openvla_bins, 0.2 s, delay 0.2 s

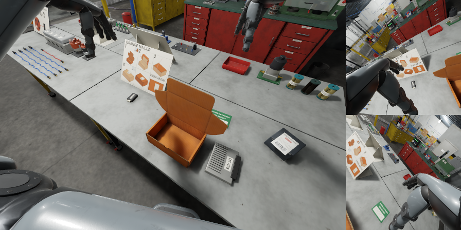R 216 -235 407, 0 62 78, 19 -77 61, 96, tips 17 -13 122, 29 106 123, 6 107 125, -18 107 121. L -225 -227 424, 0 62 78, -19 77 -61, 96, tips 17 13 122, 29 -106 123, 6 -107 125, -18 -107 121. Base. Camera 685, 0 -62 -79

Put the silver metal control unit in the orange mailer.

128 129 127 128 128 128 255 128 128 128 128 128 128 128 128 128 128 128 128 128 129 127 128 128 128 255 128 128 128 128 128 128 128 128 128 128 128 128 101 128 128
